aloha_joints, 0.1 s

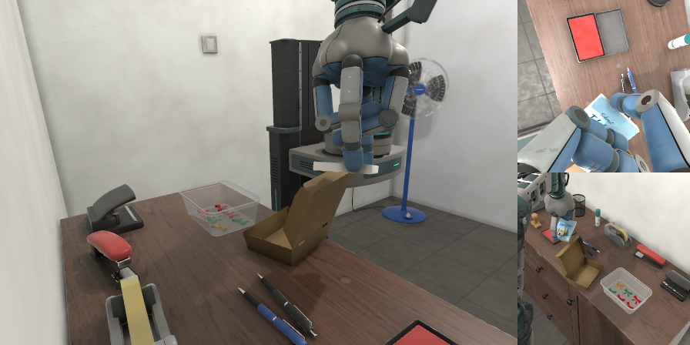R joints 29 29 15 88 -7 59 98, 476 -465 196, 22 -23 -95, -85 -52 -7, 0, tips 0 22 128, 23 0 161, 0 -18 95, -90 0 155. Torso joints 514. Camera 716 -761 286, -81 52 -28, 55 83 -4
[0.510, 0.501, 0.255, 1.535, -0.127, 1.031, 1.710, 0.00, 0.000, 0.022, 0.128, 0.023, 0.000, 0.161, 0.000, -0.018, 0.095, -0.090, 0.000, 0.155, 0.514]

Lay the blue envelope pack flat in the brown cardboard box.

[0.542, 0.592, 0.114, 1.680, -0.152, 1.007, 1.702, 0.00, 0.000, 0.028, 0.121, 0.014, 0.000, 0.157, 0.000, -0.023, 0.095, -0.083, 0.000, 0.157, 0.514]
